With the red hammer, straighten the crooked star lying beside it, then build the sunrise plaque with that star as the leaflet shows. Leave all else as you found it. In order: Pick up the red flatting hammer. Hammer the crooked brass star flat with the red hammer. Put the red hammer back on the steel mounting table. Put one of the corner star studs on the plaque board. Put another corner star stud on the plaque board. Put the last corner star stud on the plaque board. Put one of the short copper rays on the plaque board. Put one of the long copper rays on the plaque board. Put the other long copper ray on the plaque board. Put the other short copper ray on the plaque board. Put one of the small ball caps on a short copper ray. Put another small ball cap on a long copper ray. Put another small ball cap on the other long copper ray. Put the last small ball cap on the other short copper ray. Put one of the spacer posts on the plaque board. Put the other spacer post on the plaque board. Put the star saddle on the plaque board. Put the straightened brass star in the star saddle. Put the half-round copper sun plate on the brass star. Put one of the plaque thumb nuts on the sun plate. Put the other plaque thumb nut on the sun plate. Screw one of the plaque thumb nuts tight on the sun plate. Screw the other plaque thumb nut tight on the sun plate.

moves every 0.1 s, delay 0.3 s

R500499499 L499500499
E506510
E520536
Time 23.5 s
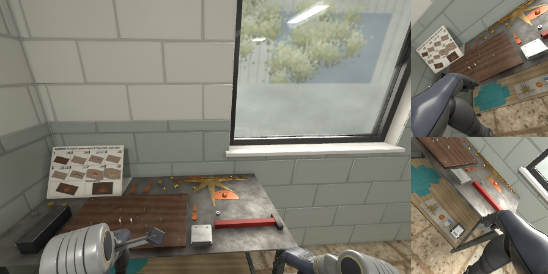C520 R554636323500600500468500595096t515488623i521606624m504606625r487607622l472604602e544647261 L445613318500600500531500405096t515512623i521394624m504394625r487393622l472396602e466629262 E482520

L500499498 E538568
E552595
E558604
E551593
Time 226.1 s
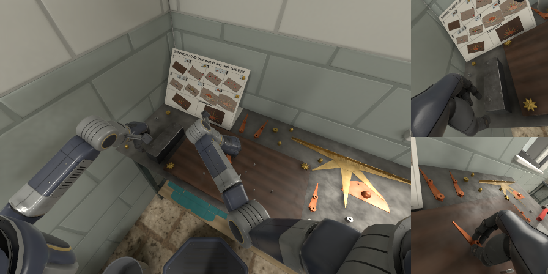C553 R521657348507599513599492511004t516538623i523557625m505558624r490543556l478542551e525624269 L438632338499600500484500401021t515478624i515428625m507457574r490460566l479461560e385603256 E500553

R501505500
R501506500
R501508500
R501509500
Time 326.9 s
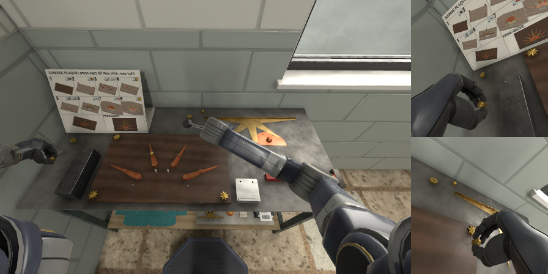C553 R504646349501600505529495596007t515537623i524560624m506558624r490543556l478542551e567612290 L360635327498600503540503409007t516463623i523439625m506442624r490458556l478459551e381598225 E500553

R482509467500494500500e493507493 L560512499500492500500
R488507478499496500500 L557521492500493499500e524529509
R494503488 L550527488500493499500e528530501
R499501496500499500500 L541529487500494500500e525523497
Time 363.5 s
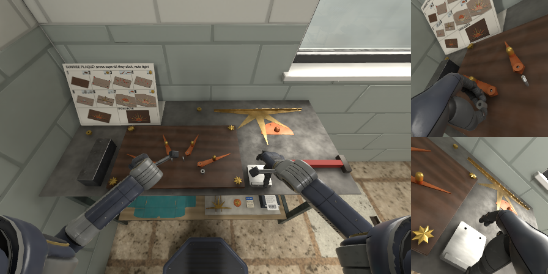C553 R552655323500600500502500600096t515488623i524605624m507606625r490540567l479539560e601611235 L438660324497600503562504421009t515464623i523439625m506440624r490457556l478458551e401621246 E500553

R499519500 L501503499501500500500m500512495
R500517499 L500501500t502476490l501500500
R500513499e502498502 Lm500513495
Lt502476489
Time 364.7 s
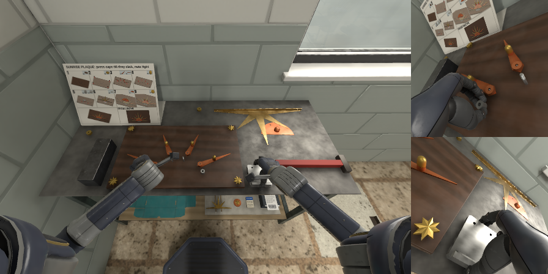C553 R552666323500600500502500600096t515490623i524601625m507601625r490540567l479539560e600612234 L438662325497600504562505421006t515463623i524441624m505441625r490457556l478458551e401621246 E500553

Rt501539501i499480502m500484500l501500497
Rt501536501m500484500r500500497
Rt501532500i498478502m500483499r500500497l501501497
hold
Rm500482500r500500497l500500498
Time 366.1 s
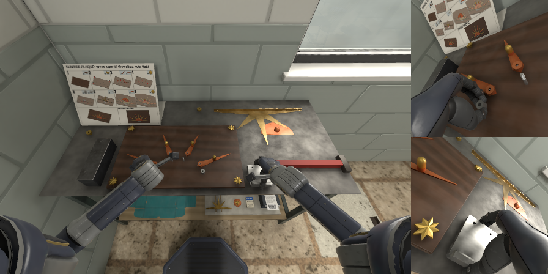C553 R552663323500600500502500600089t515497624i524601625m506601625r490541557l478541552e601611235 L438662325497600504562505421008t515464623i524441624m505441625r490457556l478458551e401621245 E500553

R450469504 L499485499t500506500i500495500m500495500r500501502l500501501
R447476504 L490477499t500506501i500497501m501496500r500501504l501502505
R446484503 L475474499i500498501m501498500l500501503
R447491503e452520527 L463474499t500503501i500499501m501499500r500501506l501502504
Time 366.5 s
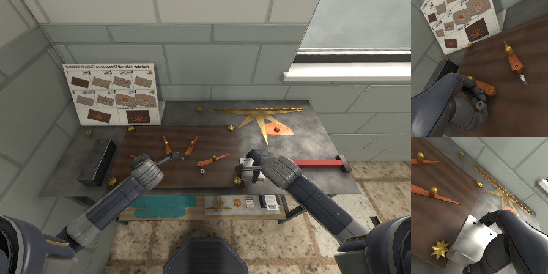C553 R536650325500600500501500600089t515497624i524601625m506601625r490542556l478542551e592619247 L438659325497600504562505421017t515468623i524436624m504436625r490458556l478458551e401621246 E500553

R448496502501499500500e459511527 L458477498l501502503
R449499502e471500536 L456479498i500499500r500501504
R448499504501499500500e474493544 L454479499m501500500r500500502l500500502
R445499504e470488546 L452478500r500500502
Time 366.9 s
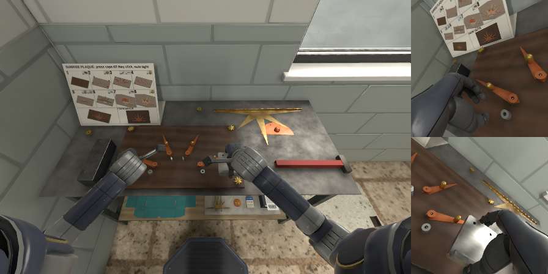C553 R513646326500600500501500600089t515497624i524601625m506601625r490542556l478542551e573626260 L424649324497600504562505421024t515473624i524434625m506433625r490459563l479461557e394616241 E500553

R443500504e465485543 L454478499l500500501
R442502503500499500500e461484538 L459481499l500500501
R445503502500498501500e461485530 L469485499
R451504502e464486522 L479489499
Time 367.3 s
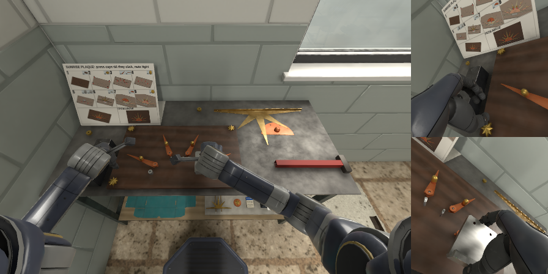C553 R490647328501600500501500600089t515497624i524601625m506601625r490542556l478542551e560622279 L404639324497600503562504421025t515473624i524433625m506433625r490459565l478461559e387608232 E500553

R464503502 L489493498
R476502501
R487500500
R496498500
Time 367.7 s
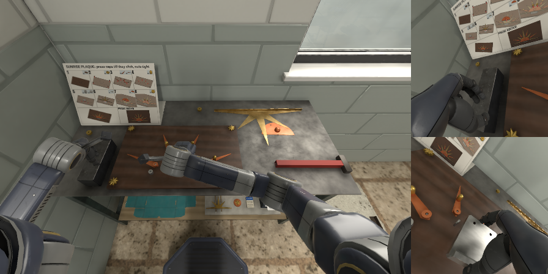C553 R469649330501600500500500600089t515497624i524601625m506601625r490542556l478542551e545616289 L394635324497600504562504421025t515473624i524433625m507433625r490459566l478461559e384603229 E500553

hold
hold
Rt500532501i499479502
hold
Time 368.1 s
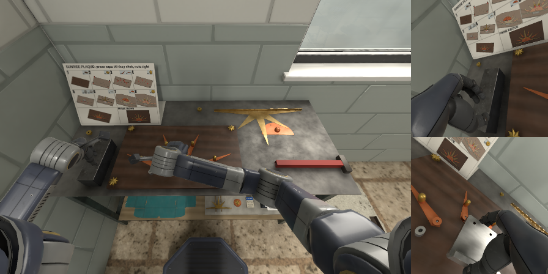C553 R465649330500600500499500600089t515497624i524601625m506601625r490542556l478542551e542615290 L393634324497600504562505421025t515473624i524433625m507433625r490459566l478461559e384603229 E500553

hold
R502499499 L502499499
hold
R502498499
hold
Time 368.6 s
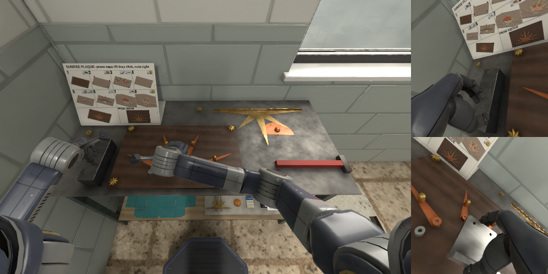C553 R465649330500600500499500600089t514497625i524600625m507601625r490542556l478542551e542615290 L393635324497600504562505421025t515473624i524433625m507433625r490459566l478461559e384603229 E500553

hold
R500502499500501500500
R500506499
R501505499501501500500
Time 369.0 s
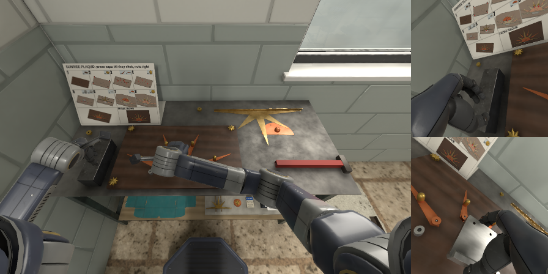C553 R465649330500600500499500600089t514497625i524600625m507601625r490542556l478542551e542615290 L394635324497600504562505421025t515473624i524433625m507433625r490459566l478461559e384603229 E500553

R501503499t502532501
R500502499
R500501499
R501501499
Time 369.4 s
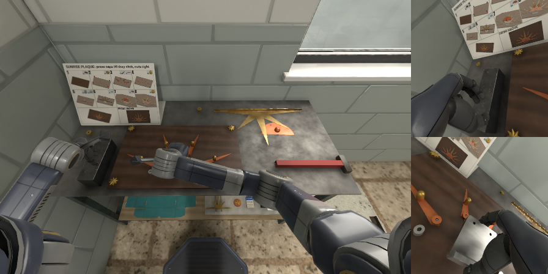C553 R465652330500600501501499600089t514497625i524600625m507601625r490542556l478542551e542616289 L394635324497600504562505421025t515473624i524433625m507433625r490459566l478461559e384603229 E500553

R502501499
hold
hold
hold
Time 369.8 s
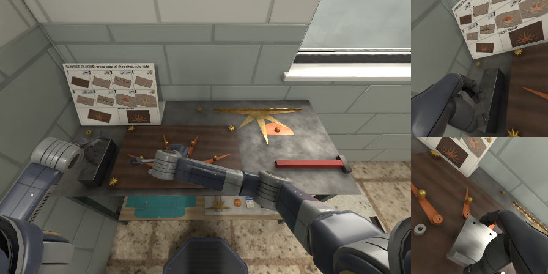C553 R465654330500600501501499600089t514497625i524600625m507601625r490542556l478542551e542616289 L394635324497600504562505421025t515473624i524433625m507433625r490459566l478461559e384603229 E500553

R501500500498501501500
R500501500496501501500
R501502500t503532501i498479502
R501503500499500500500
R501504500
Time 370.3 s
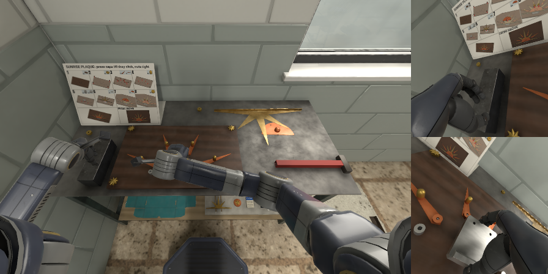C553 R465654330499600498501502600089t514497625i524600625m507601625r490542556l478542551e542616289 L394635324497600504562505421025t515473624i524433625m507433625r490459566l478461559e384603229 E500553

R501503500
R501504500
R501504500
R501504500
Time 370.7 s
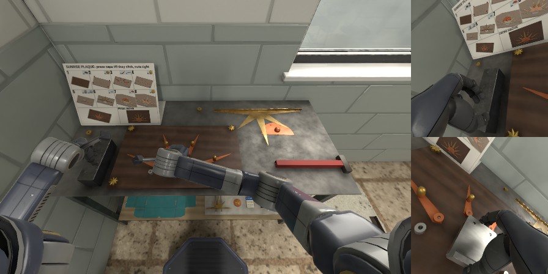C553 R465656330499600496501504600089t515496625i524600625m507600626r490542556l478542551e542616289 L394635324497600504562505421025t515473624i524433625m507433625r490459566l478461559e384603230 E500553

R501504499
R501504499501500500500
R501504499502500500500
R501505499
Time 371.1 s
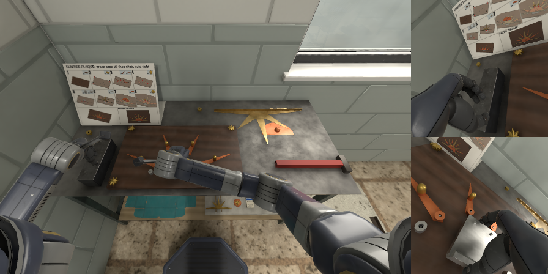C553 R465659330499600497501503600089t515496625i524600625m507600626r490542556l478542551e542617288 L394635324497600504562505421025t515473624i524433625m507433625r490459566l478461559e384603230 E500553

R501504499502500500500
R501502499
R501501499
hold
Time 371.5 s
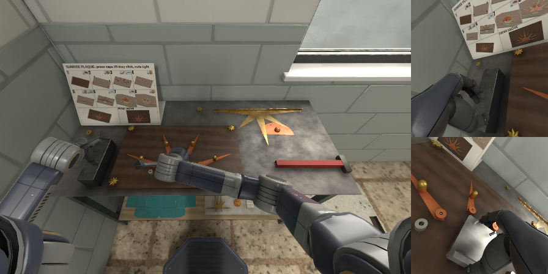C553 R465661330500600499501501600089t516496625i524600625m507600626r490542556l478542551e542618287 L394635324497600504562505421025t515473624i524433625m507433625r490459566l478461559e384603230 E500553

hold
R501498499
hold
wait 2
Rt501532501
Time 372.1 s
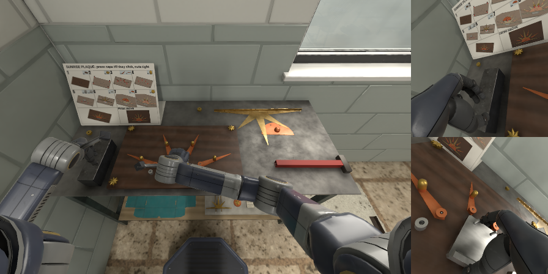C553 R465661330500600500501500600089t516496625i524600625m506600626r490542556l478542551e542618286 L394635324497600504562505421025t515473624i524433625m507433625r490459566l478461559e384603230 E500553

R501498499
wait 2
R501499499t500522501i499485502m500488500 L509498507500502500500t500499500i500501500
Rt500506501i500496501m500497500 L517496518499504500500t501492498i499504499m500503499r500500499
Rt500499500i500501500m500501500 L526494529499506499500t500497500i500503500m500503500r500501500
R501497499t500498500i500502500m500502500 L533493538499508499500t501491498i499504499m500504499r500500499l501499499e496493551
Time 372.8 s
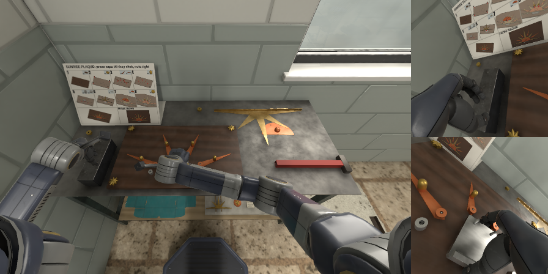C553 R465662330500600500501500600089t516496625i524600625m506601626r490542556l478542551e542618286 L395634326497600504561505421025t515473624i524433625m507433625r490459566l478461559e384603231 E500553

R502489499t500498500m500503500 L538492542499510500500t500502501i500500501m500501501r500500501l501500500e498489557
R504478500t500496499i500504499m500503500r500500501 L540492544499510500500t501493498i500503499m500504499r500500499l501500499e503488557
R513464500t500495499m500503500r500498503l500499501 L540492544499510499500t499504501i501499501m500499501r500500501l500500501e509488555
R523453499i500502500m500501500r500498506l501498505 L540491544499510499500e513486553
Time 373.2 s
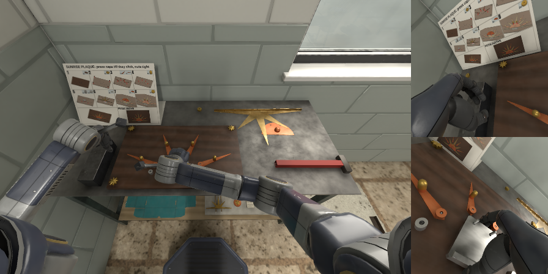C553 R465660330500600500501500600095t515493624i524603625m507603625r490542556l478542551e542618287 L408632341498600501551502414014t516466623i523437625m507437625r490460565l479461559e382601252 E500553

R530447498t500499500r500499504l500499504 L540491544499510499500e517485550
R533446498r500500503l500499503 L539491545499511499500e521484547
R532449499r500500502l500500502 L539492544499511499500e525483545
R529454499t500507501i500496501m500496500r500500505l501499504 L539492544500510500500e529483543
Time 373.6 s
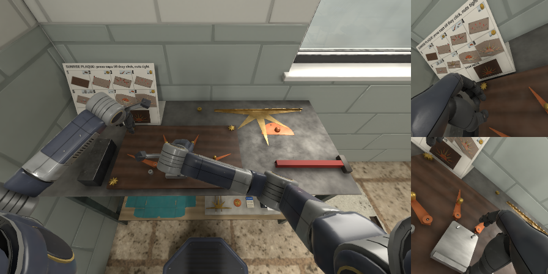C553 R474641330499600500501500600096t515488623i524606624m507605625r490540561l478540555e547616289 L425629361500600499537499407018t515469624i524436626m507436625r490460566l479461560e388594276 E500553

R523463499t500515501i500488501m500488500 L539492545500510500500e533482540
R516474498i500487501 L538491545499510499500e537480538
R509486498t500511500i500489500m500489500 L538491544499510499500e542480535
Rt500511500i500490500m500488500 L538492543500510500500e547480532
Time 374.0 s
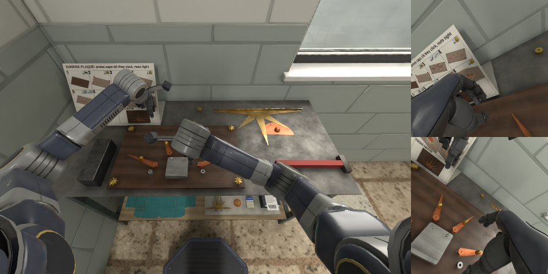C553 R485621330499600500501500600089t515496625i524600626m507600625r490540565l479539559e551612294 L442626381500600496522496403018t515470624i524436626m507436626r490460566l479461560e400586295 E500553

Rt500514500i500490500m500488500 L535492540500509500500
Rt500513500i500489500m500488500 L530493536500508500500
Rt500510500i500489500m500488500 L522495527500506500500
Rt500509500i500488500m500488500 L514496518501504500500
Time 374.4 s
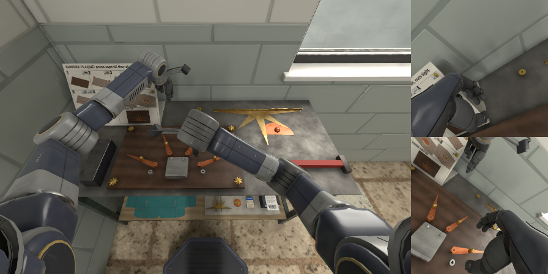C553 R487618330500600500501500600058t515512625i524585626m506585626r490541566l479539559e551610295 L459622400501600493508493401018t515470624i524436626m507436626r490460566l479461560e420577309 E500553

R500499499t500509500i500487500m500487500 L506498508
Rt500501499i500497499m500498499 L500499501501501501500
Rt501512497i499493498m500494498r500500498l500500499
Rt500504500i500496500m500497500r500499500l500500501
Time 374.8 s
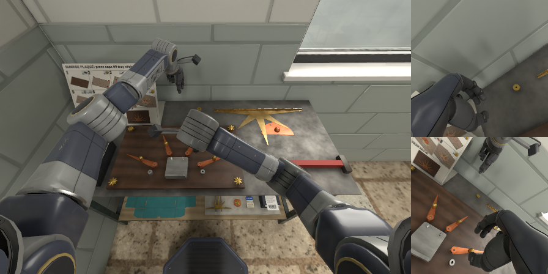C553 R487618330500600500501500600030t515524625i524570626m506569626r490541566l479539559e551610295 L466621409501600493501493400018t515470624i524436626m507436626r490460566l479461560e434571314 E500553

Rt500502501i500497501
Rt499498500i500501500m500500501r500500501l500500501
Rt501513496i499494498m499493497r500501498l501501498
Rt500501500i500499500m500499500r500501500l501500500 L499499498
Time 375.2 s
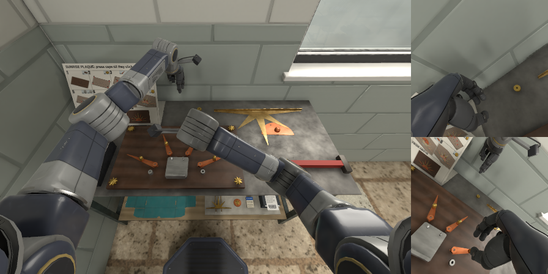C553 R487618330500600500501500600020t515529624i524565626m506565625r490540566l478539560e551610295 L466621409500600493500493400018t515470624i524436626m507436626r490460566l479461560e435571314 E500553

hold
Rt499493502r500500501l500500501
hold
hold
B501497500
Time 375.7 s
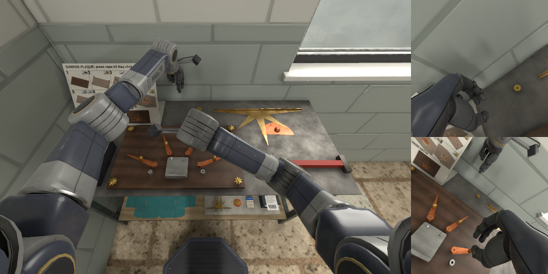C553 R487618330500600500501500600016t515532624i524563625m506563625r490541566l479539560e551610295 L466621409500600493500493400018t515470624i524436626m507436626r490460566l479461560e434571314 E500553

B502489500
B504478501
B506467501
B508457500
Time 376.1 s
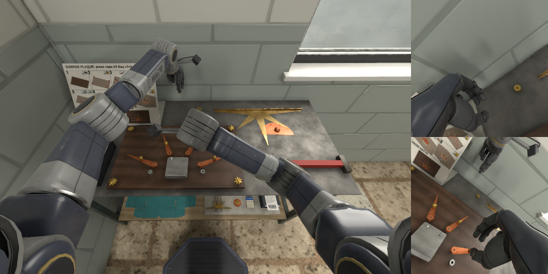C553 R488618330500600500501500600019t515530624i524564625m506563625r490541566l479539560e553610295 L466621409500600493500493400018t515470624i524436626m507436626r490460566l479461560e436571314 E500553

B510449500
B511443501
B512438502
B513436502
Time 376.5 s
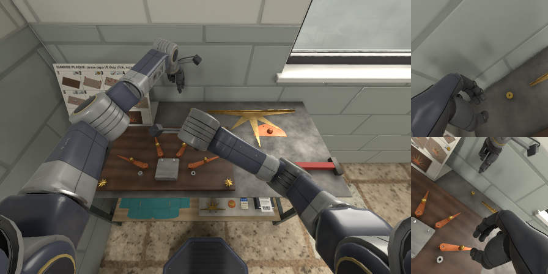C553 R488618330500600500501500600019t515530624i524564625m506563625r490541566l479539560e556610296 L466621409500600493500493400018t515470624i524436626m507436626r490460566l479461560e439571315 E500553

B512437501
B511440501
B511444501
B510451501
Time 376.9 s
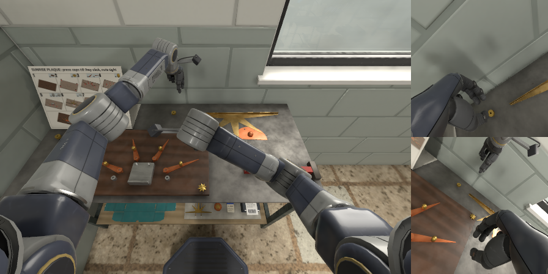C553 R487618330500600500501500600019t515530624i524564625m506563625r490541566l479539560e555610296 L466621409500600493500493400018t515470624i524436626m507436626r490460566l479461560e438571314 E500553

B508460500
B506469500
B504480500
B501491501
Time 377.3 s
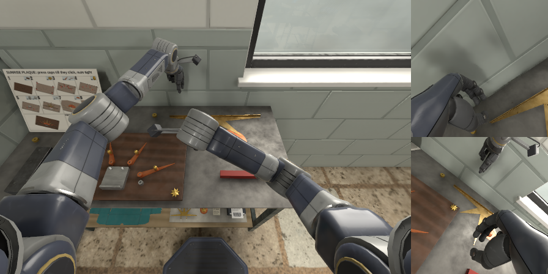C553 R487617330499600500501500600019t515530624i524564625m506563625r490541566l479539560e552610295 L465621409499600493500493400018t515470624i524436626m507436626r490460566l479461560e435571314 E500553

L497499497
hold
hold
hold
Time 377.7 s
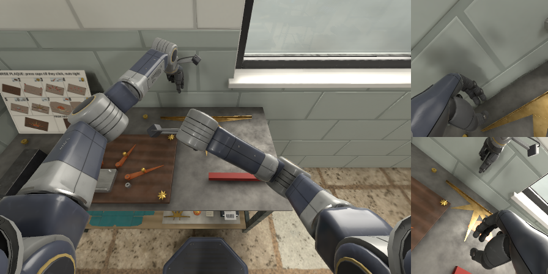C553 R487618330499600500501500600019t515530624i524564625m506563625r490541566l479539560e550610295 L465621409499600493500493400018t515470624i524436626m507436626r490460566l479461560e433572313 E500553

hold
hold
hold
hold
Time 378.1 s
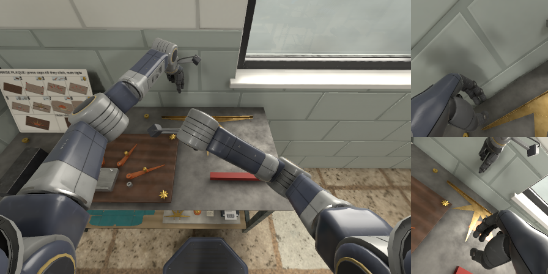C553 R487618330500600500501500600019t515530624i524564625m506563625r490541566l479539560e552610295 L466621409500600493500493400018t515470624i524436626m507436626r490460566l479461560e435572314 E500553

hold
R500503499e500503500 L501502498e503503500
R501509499e500509500 L501508498e503509500
R501515499e500516500 L501516498e503515501
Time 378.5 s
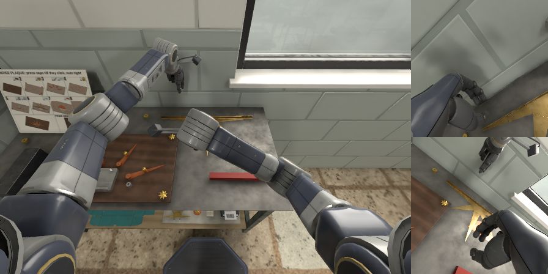C553 R487618330500600500501500600019t515530624i524564625m506563625r490541566l479539560e551610295 L466621409500600493500493400018t515470624i524436626m507436626r490460566l479461560e434571314 E500553

R501521499e501521499 L500521498e503520500
R500526499e502523497 L500525499e504523500
R500523499e501522498 L500523498e504521500
R500520499e500520500 L500520498e503519500
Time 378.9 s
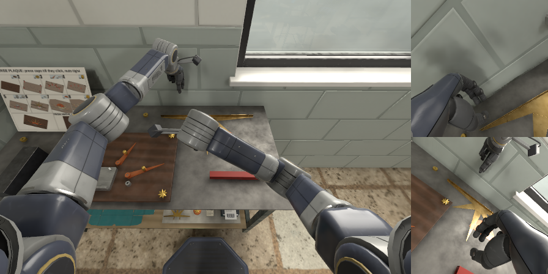C553 R487618330500600500501500600019t515530624i524564625m506563625r490541566l479539560e551612294 L466621409500600493500493400018t515470624i524436626m507436626r490460566l479461560e434573314 E500553

R500519499e500519501 L500518498e503519500
R500519499e500520501 L500519498e503519500
R500519499e500520501 L500519498e503520500
R501520499e500521500 L500519499e503520500
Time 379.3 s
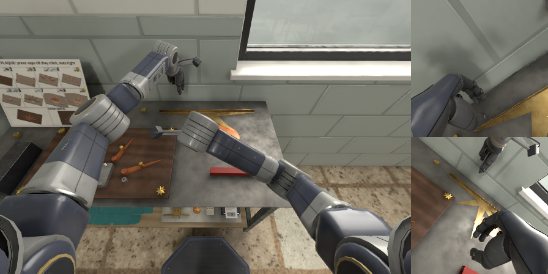C553 R487619330500600500501500600019t515530624i524564625m506563625r490541566l479539560e552612294 L466622409500600493500493400018t515470624i524436626m507436626r490460566l479461560e435573314 E500553

R501520499e500521500 L500520498e503520500
R500520499e500520500 L501520498e503520500
R500519499e500519501 L500519498e503519500
R500517499e500519502 L500517498e503519501
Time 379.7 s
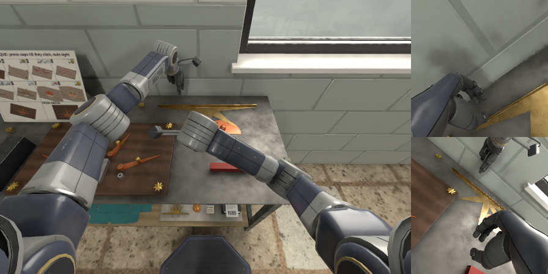C553 R488619330500600500501500600019t515530624i524564625m506563625r490541566l479539560e552612294 L466622409500600493500493400018t515470624i524436626m507436626r490460566l479461560e435573314 E500553

R500513499e499517504 L500513498e502517501
R500507499e499510503 L500506498e502509501
hold
hold
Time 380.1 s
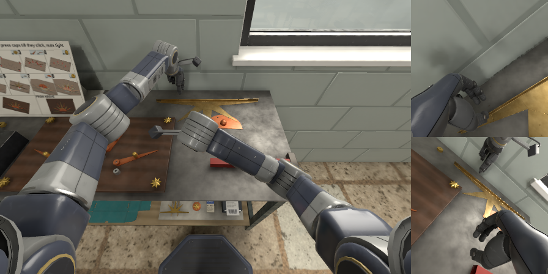C553 R487619330500600500501500600019t515530624i524564625m506563625r490541566l479539560e551611295 L466622409500600493500493400018t515470624i524436626m507436626r490460566l479461560e434573314 E500553

hold
hold
R502500501
R506500509
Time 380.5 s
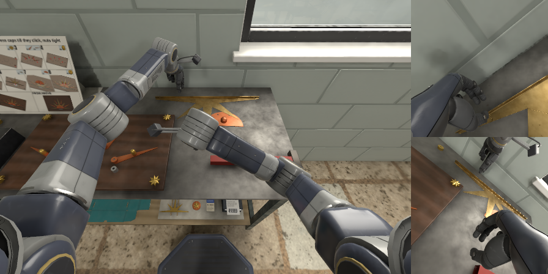C553 R487617330500600500501500600019t515530624i524564625m506563625r490541566l479539560e551610295 L466620409500600493500493400018t515470624i524436626m507436626r490460566l479461560e434571314 E500553

R511500521
R518501535499500500500
R524502546
R528501552499500500500
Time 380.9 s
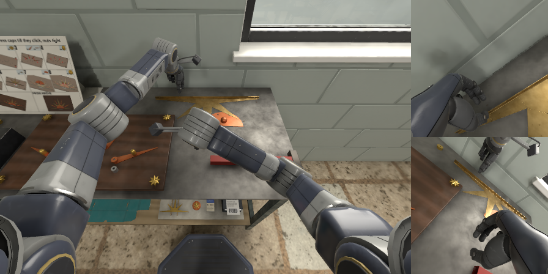C553 R489618333500600500501500600019t515530624i524564625m506563625r490541566l479539560e553610295 L466621409500600493500493400018t515470624i524436626m507436626r490460566l479461560e434571314 E500553

R528501554e516487508
R528501554500499500500e513484510
R528501554499499500500e509484511
R528501554e504482513
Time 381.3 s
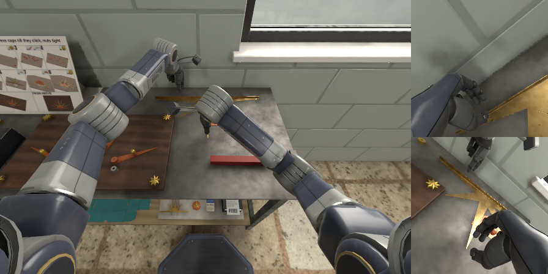C553 R499618354500600497501503600019t515530624i524564625m506563625r490541566l479539560e560606298 L466621409500600493500493400018t515470624i524436626m507436626r490460566l479461560e434571314 E500553

R528501554e501479514
R528501554500500500500
R528501553
R525501549500500500500
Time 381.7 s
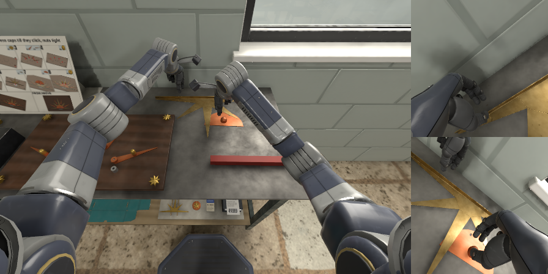C553 R511619378500600495500505600019t515530624i524564625m506563625r490541566l479539560e562597303 L466620409500600493500493400018t515470624i524436626m507436626r490460566l479461560e434571314 E500553

R522500544
R516500533 L503499498
R510500521501500500500 L505499497
R505499510
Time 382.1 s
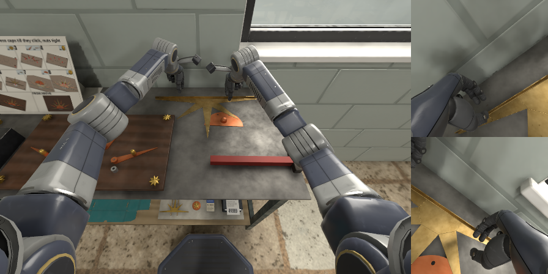C553 R523620400500600493500507600019t515530624i524564625m506563625r490541566l479539560e557585310 L466621409500600493500493400018t515470624i524436626m507436626r490460566l479461560e434571313 E500553

hold
hold
hold
hold
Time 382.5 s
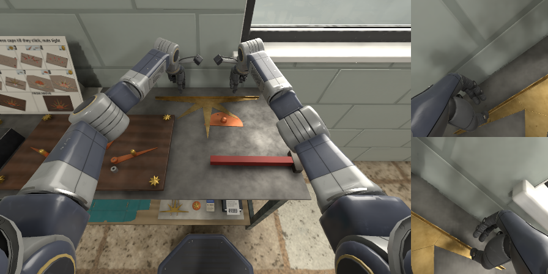C553 R527621409500600493500507600019t515530624i524564625m506563625r490541566l479539560e553579312 L467621409500600493500493400018t515470624i524436626m507436626r490460566l479461560e434571314 E500553

hold
R499499498
hold
R499499497
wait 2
